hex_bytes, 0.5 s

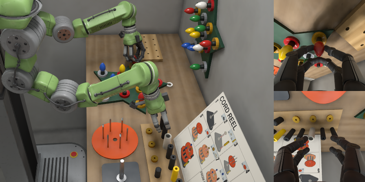R 148 907 831, 34 94 4, -12 0 99, 61, tips 18 -38 147, 18 38 147, -18 38 147, -18 -38 146. L 54 969 1295, 24 94 -24, 73 -1 68, 21, tips 18 17 145, 18 -19 144, -18 -4 141, -18 5 141. Base. Camera 1879, 4 67 74, 100 -6 0

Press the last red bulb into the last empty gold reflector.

7F780580980080080084B8008008008008008008008008008008008007E68067BD800800800F3D800800800800800800800800800800800800800800800
